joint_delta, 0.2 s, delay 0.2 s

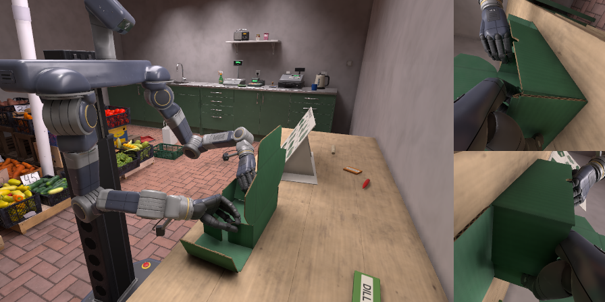R joints 69 -6 -57 108 51 -58 -131, 514 -139 59, 90 -6 -43, 8 100 4, 0, tips 13 42 124, 19 54 126, 3 55 126, -12 43 119, -28 49 110. L joints 48 33 -60 91 70 -69 -94, 521 97 45, 55 -19 -81, 16 98 -13, 30, tips 16 -25 123, 20 -69 125, 4 -71 125, -13 -68 122, -28 -70 109. Torso joints 561. Base. Camera 672 -700 503, -29 89 -34, 95 31 1

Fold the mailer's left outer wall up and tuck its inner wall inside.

R500500502475510508472500t506528486i501482492m502489495r499504502l500501500 L504498485502459501503478t501487498i501513498m500506499r500505500l500505500 T499 B500500500
